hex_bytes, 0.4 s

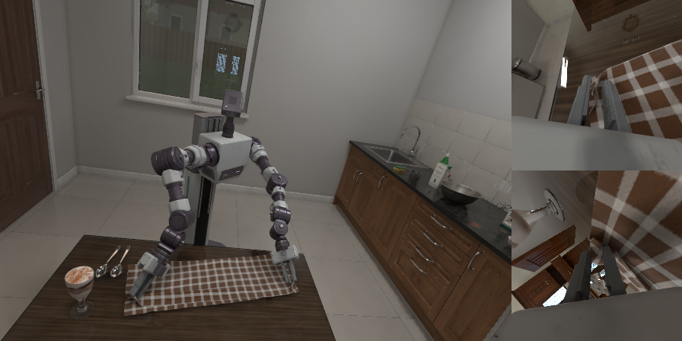R -271 810 697, -36 66 -66, 45 74 50, 20. L 296 807 857, 29 50 -81, -83 55 5, 20. Camera 832, 7 38 92, 98 -18 0

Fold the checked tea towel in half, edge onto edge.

7C97E2817800800800CDD7CE7D080F800800800CE7
